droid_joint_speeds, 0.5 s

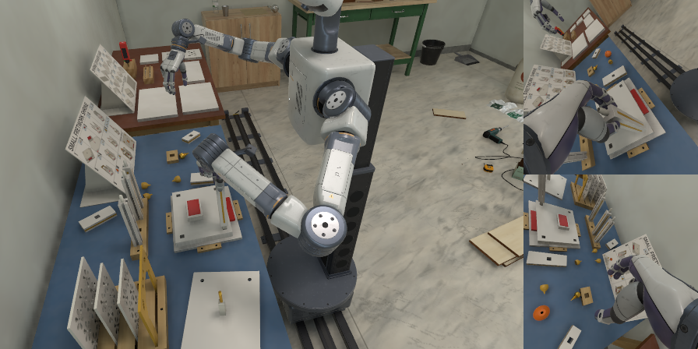R joints 41 71 -19 101 97 -83 -28, 500 -380 328, 0 0 -100, 65 76 0, 70, tips 16 4 125, 24 90 126, 6 89 125, -10 40 66, -22 39 60. L joints 47 54 -45 119 95 -78 -36, 421 154 233, -1 -1 -100, 0 100 -1, 20, tips 14 -31 123, 23 -66 125, 6 -66 125, -10 -43 56, -22 -42 51. Torso joints 766. Base. Camera 476 942 895, -18 -76 -63, -97 24 -1

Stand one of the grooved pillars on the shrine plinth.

[0.00, 0.00, 0.00, 0.00, 0.00, 0.00, 0.00, 0.27, 0.000, 0.000, 0.000, 0.000, 0.000, 0.000, 0.000, 0.000, 0.000, 0.000, 0.000, 0.000, 0.000, 0.000, 0.000, -0.11, 0.02, -0.01, -0.03, -0.04, 0.09, -0.08, 0.95, 0.000, 0.000, 0.000, 0.000, 0.000, 0.000, 0.000, 0.000, 0.000, 0.000, 0.000, 0.000, 0.000, 0.000, 0.000, 0.000, 0.000, 0.000, 0.000]
